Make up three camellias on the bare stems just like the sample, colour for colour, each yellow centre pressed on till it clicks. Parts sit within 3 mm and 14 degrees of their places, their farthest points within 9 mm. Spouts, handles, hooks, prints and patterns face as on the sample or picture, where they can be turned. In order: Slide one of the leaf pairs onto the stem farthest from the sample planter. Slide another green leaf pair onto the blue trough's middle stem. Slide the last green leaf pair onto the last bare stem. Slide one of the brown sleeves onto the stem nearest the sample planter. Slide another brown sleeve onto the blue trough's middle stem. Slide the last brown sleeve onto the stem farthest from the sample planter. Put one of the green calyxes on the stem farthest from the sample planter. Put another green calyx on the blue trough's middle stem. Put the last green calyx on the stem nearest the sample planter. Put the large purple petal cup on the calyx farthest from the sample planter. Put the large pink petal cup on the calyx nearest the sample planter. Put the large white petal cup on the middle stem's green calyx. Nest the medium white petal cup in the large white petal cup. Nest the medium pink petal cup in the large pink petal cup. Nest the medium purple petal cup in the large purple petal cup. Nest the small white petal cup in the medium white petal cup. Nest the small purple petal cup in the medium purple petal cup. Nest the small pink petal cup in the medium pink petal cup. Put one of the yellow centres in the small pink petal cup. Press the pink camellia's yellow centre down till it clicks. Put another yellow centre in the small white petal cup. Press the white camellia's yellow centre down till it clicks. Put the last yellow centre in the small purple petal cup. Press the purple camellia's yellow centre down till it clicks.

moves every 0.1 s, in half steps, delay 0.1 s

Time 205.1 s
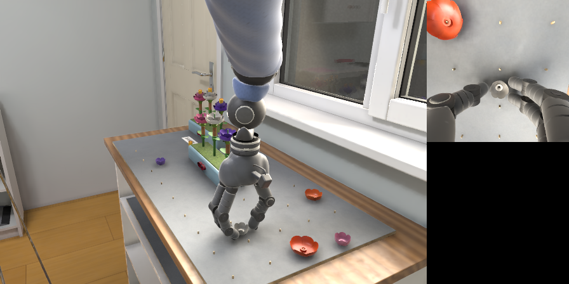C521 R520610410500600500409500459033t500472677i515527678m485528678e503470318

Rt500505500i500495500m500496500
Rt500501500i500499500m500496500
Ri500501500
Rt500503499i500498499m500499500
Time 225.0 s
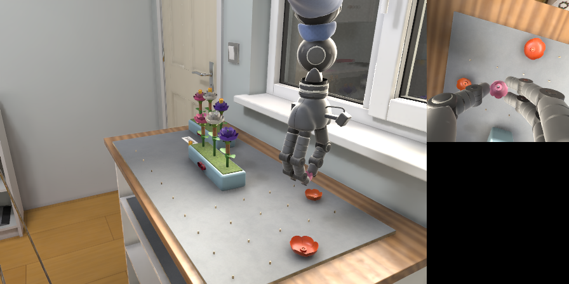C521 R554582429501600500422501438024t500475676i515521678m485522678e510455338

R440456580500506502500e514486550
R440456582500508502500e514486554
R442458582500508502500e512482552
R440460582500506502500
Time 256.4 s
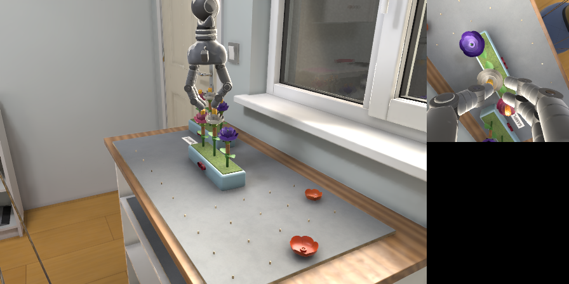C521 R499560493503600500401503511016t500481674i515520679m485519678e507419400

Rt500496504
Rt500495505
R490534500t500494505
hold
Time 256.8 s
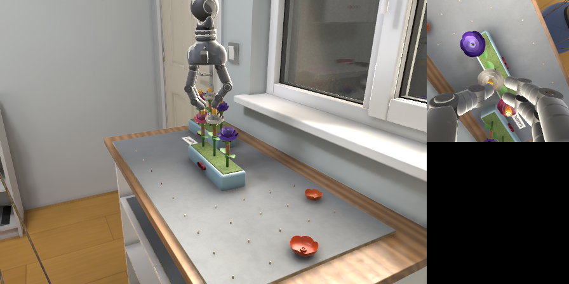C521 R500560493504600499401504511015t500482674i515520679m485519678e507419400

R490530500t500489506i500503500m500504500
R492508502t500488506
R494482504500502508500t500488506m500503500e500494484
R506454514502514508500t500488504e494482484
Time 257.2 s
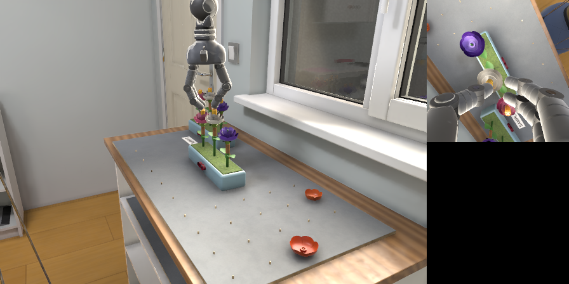C521 R499560493503600499401503511020t500479676i515522679m485522678e507419400

R518432526500526508500t500497500
R532444542500532506500t500504497
R544474558500536504500t500506497
R546516560498536504500
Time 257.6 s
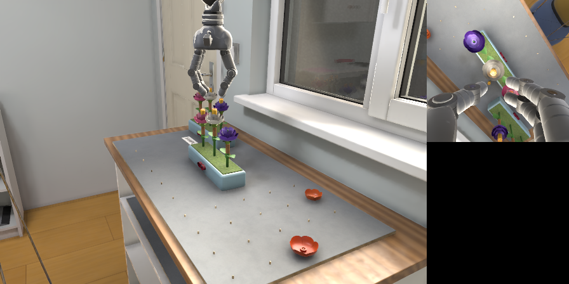C521 R503550498499600500404499527030t500471679i515523679m485523678e505415400

R542546554498536504500t500502499e514554554
R534566544500538504500e518566542
R524574532502538504500t500501499e520572530
R516582522502536502500e520576522
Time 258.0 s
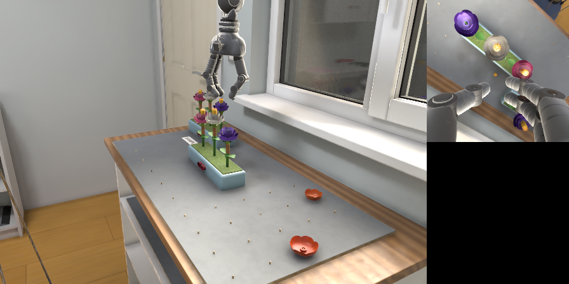C521 R513557510494600499415496552025t500475677i515523679m485523678e507425411

R512582516502536502500e520578516
R508586514502538502500e520584510
R506586512502536502500e518582504
R504588508502536502500e516580500
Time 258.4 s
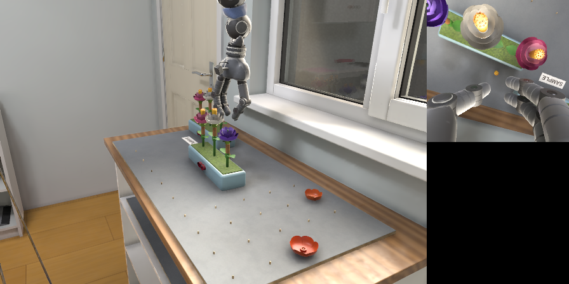C521 R516575514492600502433493574025t500476676i515523679m485523678e511441415

R502584504502536502500e514578498
R500574502504532502500e512572492
R496564500504528502500e508564496
R496536500502516500500
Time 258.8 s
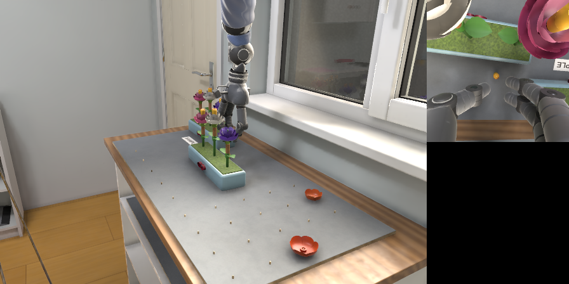C521 R517596515490599506457491590025t500476676i515523679m485523678e514459414

hold
hold
R496498500500500500500
R498502500
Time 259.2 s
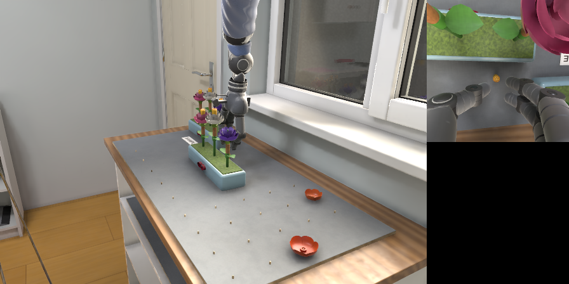C521 R517599515491599507461490592025t500476676i515523679m485523678e515460414

R498520500
R496540500
R496548500
R496540502
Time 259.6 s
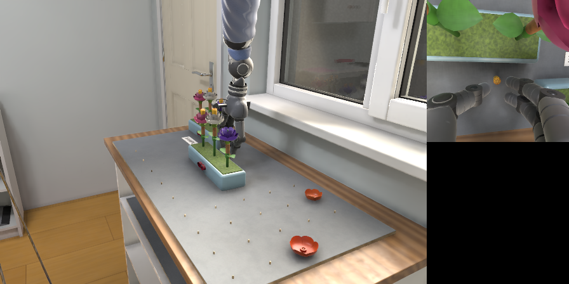C521 R517605515490599506461490592025t500476676i515523679m485523678e515466415

R496522500
R498504500
hold
hold
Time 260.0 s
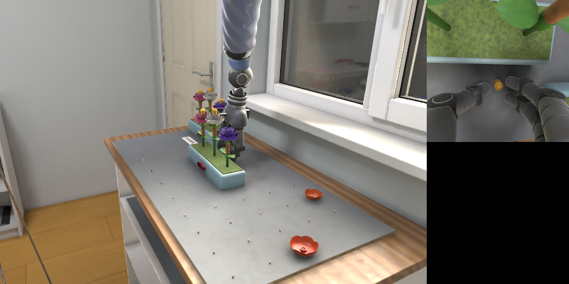C521 R517610515490599507461490592025t500476676i515523679m485523678e515468416

Rt500505500i500494499m500495500
hold
Ri500494500m500495500
Rt500505500i500495500m500494500
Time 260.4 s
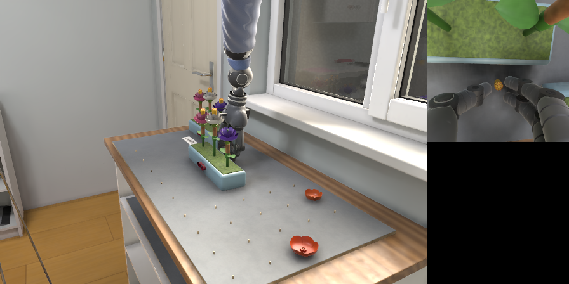C521 R517610515490599507461490592017t500480676i515519678m485519678e515468416

Rt500504500i500495500m500495500
Rt500504500i500495500m500495500
Rt500499500i500499500m500494500
Rt500499500m500494500
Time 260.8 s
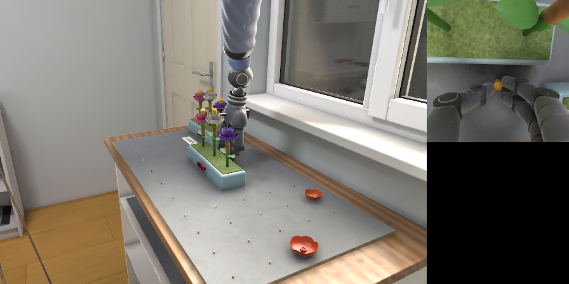C521 R517609515490599507461490592009t500483677i515515678m485514678e515468416

Rm500494500
Rt500503499i500497499m500499499
Rt500506498i500494498m500499498
hold
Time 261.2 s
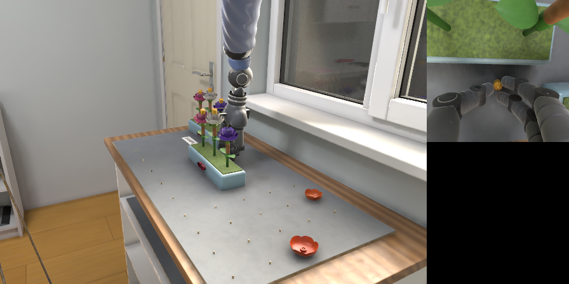C521 R517609515490599507461490592007t500482677i515515678m485508678e515468416

R496490502m500499499
R496474502
R498450500500494500500e498464500
R498424496500482500500
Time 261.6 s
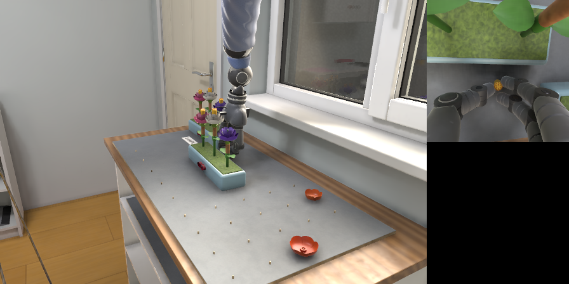C521 R517607515490599507461490592005t500484676i515514678m485508677e515467415

R496404494500470500500
R496396490500466500500
R496394482500466500500e490422488
R496396474498466500500
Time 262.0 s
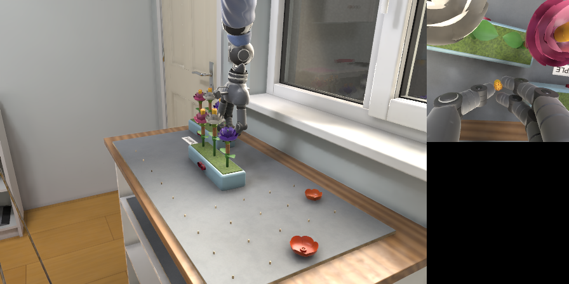C521 R517589514489599505445490583004t500484676i515514678m485508676e514452412

R494398464498464500500
R494404452498464500500
R494412440498466500500e488432452
R492422428498466502500e486432444
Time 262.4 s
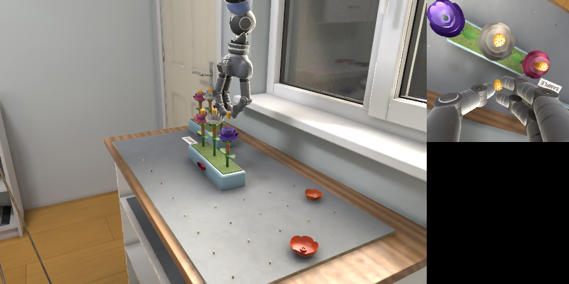C521 R516568506489599503425490566004t500484676i515514678m485508676e512435405

R490440416498464502500
R490460406498464500500
R490492404498466500500
R490524410498466502500e512530430
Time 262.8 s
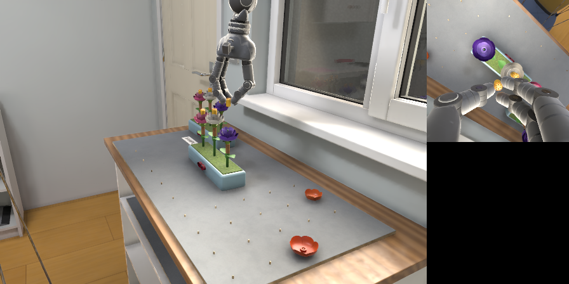C521 R515555488489599500411490544004t500484676i515514678m485508676e509422390

R494546434498472502500e518548452
R496550466498480500500
R496536490498486500500
R494516502
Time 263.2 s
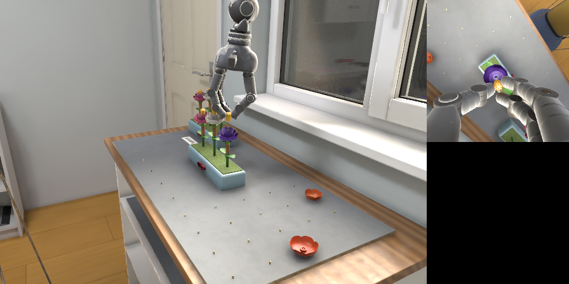C521 R514563474489599497404490525004t500484676i515514678m485508676e511428380

hold
hold
hold
hold
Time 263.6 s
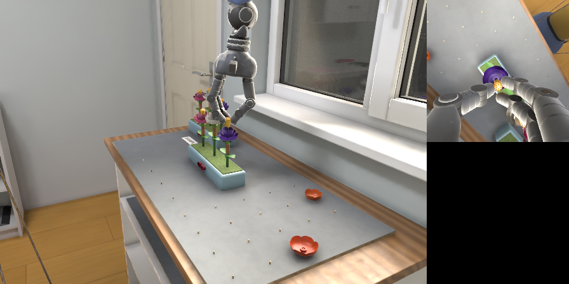C521 R514565474488599496403490522004t500484676i515514678m485508676e512429380

R498502500498500498500
R498506500496500496500
hold
hold
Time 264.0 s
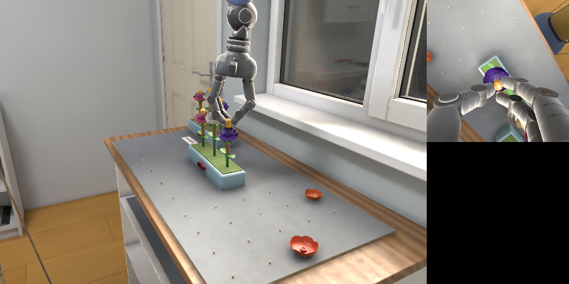C521 R514566473490599495403491522004t500484676i515514678m485508676e512429382

hold
hold
R496498500
hold
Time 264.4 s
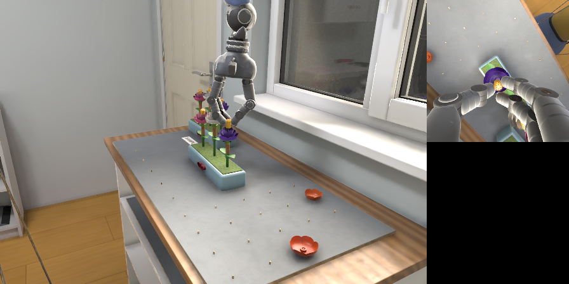C521 R514566473490599494403491522004t500484676i515514678m485508676e512429382

R496498500
R496498500
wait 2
R496500502
R496502502
R496504502
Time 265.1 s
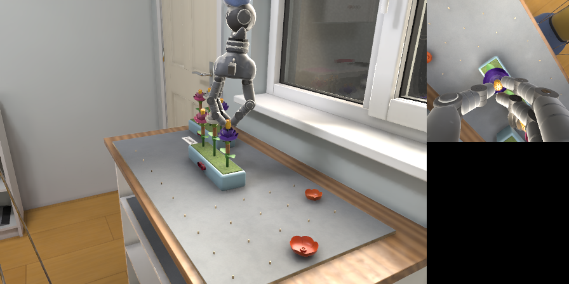C521 R514567473490599494403491522004t500484676i515514678m485508676e512429382

R496504502
R496504502
R498504500
hold
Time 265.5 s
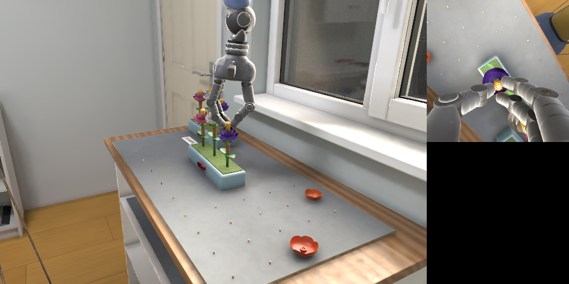C521 R514568473490599494403491522004t500484676i515514678m485508676e512430382

hold
hold
Rt500501500i500497499
Rt500499500i500499500
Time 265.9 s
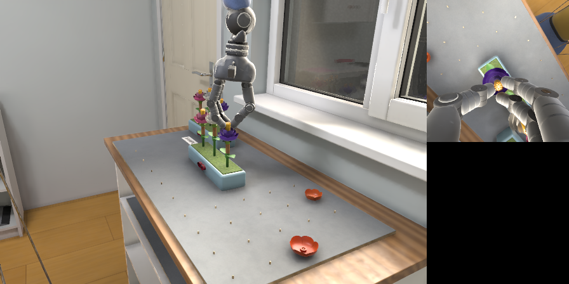C521 R514569473490599494403492522004t500484676i515514678m485508676e512431382

Rt500498500i500502500m500502500
Rt500497500i500503500m500503500
Rt500496500i500504500m500505500
Ri500504500
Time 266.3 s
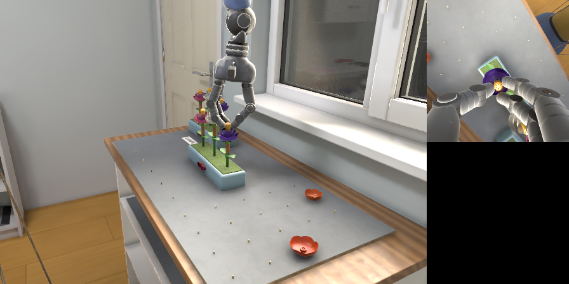C521 R514569473490599494403491522010t500481676i515517678m485510676e512431382

R496496502m500507501
Rm500507501
R496488502m500506501
R496476500500500498500
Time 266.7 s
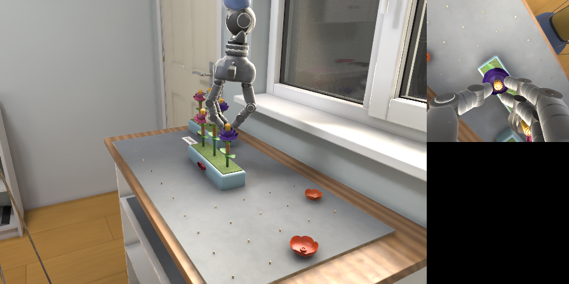C521 R514569473490599494403491522016t500479676i515520679m485516677e512431382

R488468498502500494500m500502501
R472472496506500490500
R466488496508500486500
R472504498508500488500
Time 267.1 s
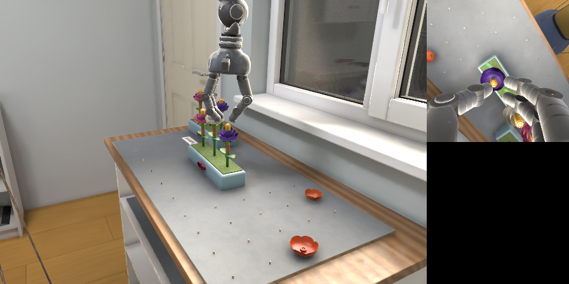C521 R510564473497600498403497522018t500479676i515520679m485519678e511427378

R482512500504500494500e502506494
R492514502
R496512502
R496518500500500500500t500499502
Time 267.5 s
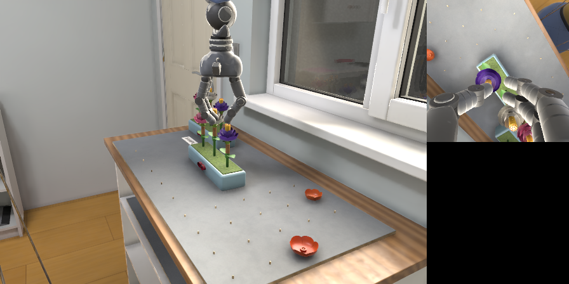C521 R508565473500600500403500522017t500480675i515520679m485519678e511427377

R496522500t500499502
R494526500
R494530502t500497503
R494534502
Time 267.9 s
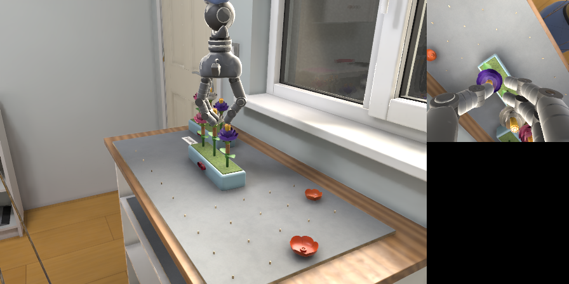C521 R509566473503600500403503523016t500481675i515520679m485519678e511428378

R492534500t500496504
R492534500t500495504
Rt500494505
hold
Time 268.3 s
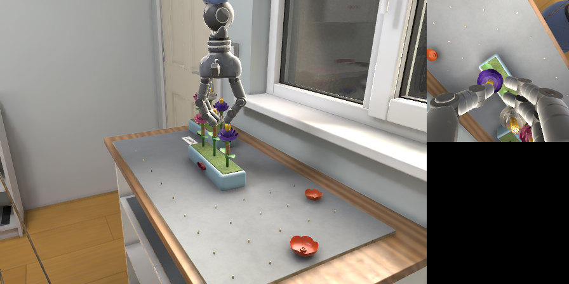C521 R509566473504600499403504523015t500482675i515520679m485519678e511428379

Rt500493505
R492524502t500482505i500508500m500509500
R492504502t500470504i500517500m500517500
R494474500t500458502i500524500m500525500e496492478
R498438500t500451499i500527500m500527500e488468470
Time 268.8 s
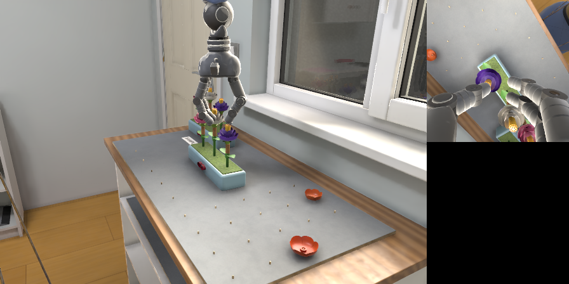C521 R508565473501600499403502522054t500458679i515534679m485534679e511427378

R494408500t500475497i500527499m500527499e480450472
R490402498t500493498
R494412498t500504500
R498432500m500504500
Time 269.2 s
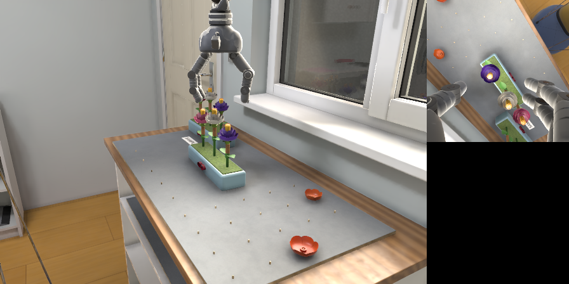C521 R508547472500600500403500522101t500434676i515558678m485558678e507418373

R500460504
R498482502
R498494502t500501500
hold
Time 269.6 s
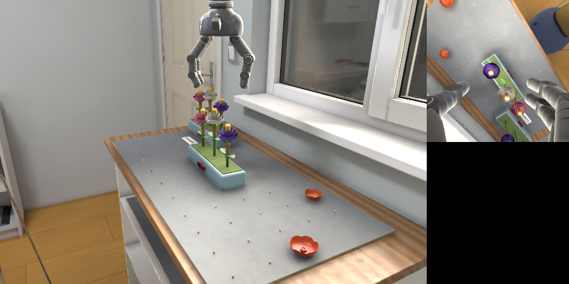C521 R508540473500600500403500522100t500437677i515560678m485560678e505414371

hold
hold
hold
hold
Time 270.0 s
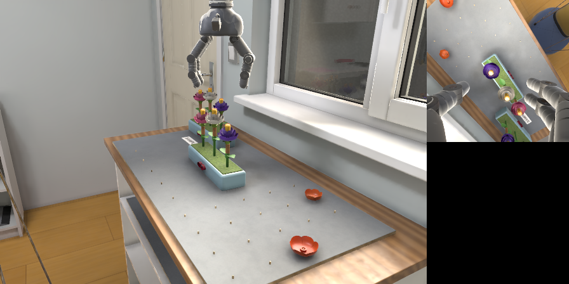C521 R508540473500600500403500522100t500438677i515560678m485560678e505414371

hold
hold
hold
hold
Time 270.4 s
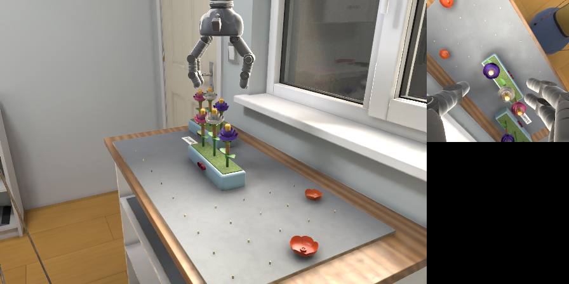C521 R508540473500600500403500522100t500438677i515560678m485560678e505414371

hold
hold
hold
hold
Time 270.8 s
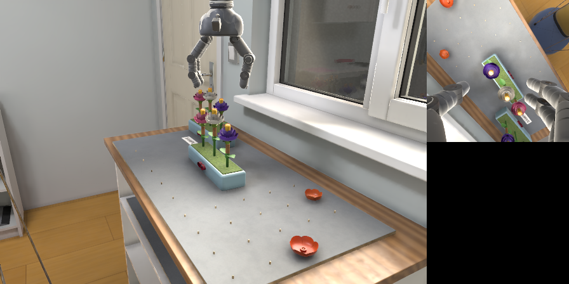C521 R508540473500600500403500522100t500438677i515560678m485560678e505414371

done
